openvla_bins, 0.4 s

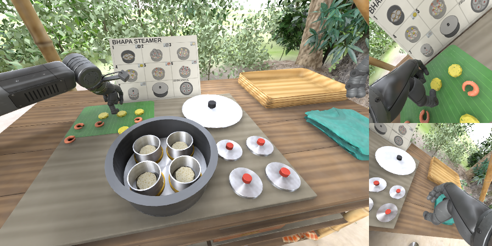R 348 -49 273, 1 78 62, 6 -62 78, 33, tips 15 23 124, 23 71 125, 7 71 125, -10 40 66, -21 39 59. L -271 -60 606, 2 78 63, 7 63 -77, 27, tips 16 -18 106, 16 -76 107, 6 -44 74, -10 -41 66, -22 -39 60. Base. Camera 381, -1 -78 -63

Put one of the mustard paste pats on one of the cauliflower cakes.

128 128 128 128 128 128 88 128 128 128 128 128 128 128 128 128 128 128 128 128 128 128 129 134 133 128 128 128 77 127 130 128 127 126 128 128 128 128 128 128 128 128 128 128 128 128 128
